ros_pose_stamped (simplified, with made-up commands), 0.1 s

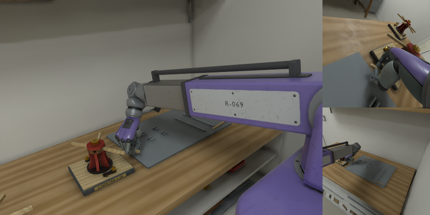R 638 102 28, -1 -7 -100, -41 91 -6, 0, tips 18 38 103, 19 56 103, 7 32 76, -8 29 69, -17 30 59. Base. Camera -27 439 498, 76 -54 -37, -60 -79 -7
pose: {position: {x: 0.6382, y: 0.1018, z: 0.0277}, orientation: {x: 0.209, y: -0.977, z: 0.035, w: 0.011}}
gripper: {position: 0.0000}
thumb: {thumb_x: 0.0180, thumb_y: 0.0378, thumb_z: 0.1033}
index: {index_x: 0.0192, index_y: 0.0562, index_z: 0.1034}
middle: {middle_x: 0.0069, middle_y: 0.0324, middle_z: 0.0757}
ring: {ring_x: -0.0083, ring_y: 0.0285, ring_z: 0.0687}
little: {little_x: -0.0166, little_y: 0.0304, little_z: 0.0590}
base: {forward: 0.0000, left: 0.0000, turn_left: 0.000}

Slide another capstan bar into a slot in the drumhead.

pose: {position: {x: 0.6381, y: 0.1014, z: 0.0280}, orientation: {x: 0.209, y: -0.977, z: 0.035, w: 0.011}}
thumb: {thumb_x: 0.0184, thumb_y: 0.0397, thumb_z: 0.1015}
index: {index_x: 0.0201, index_y: 0.0516, index_z: 0.1007}
middle: {middle_x: 0.0071, middle_y: 0.0315, middle_z: 0.0723}
ring: {ring_x: -0.0083, ring_y: 0.0285, ring_z: 0.0643}
little: {little_x: -0.0166, little_y: 0.0313, little_z: 0.0572}
base: {forward: 0.0001, left: -0.0001, turn_left: 0.000}
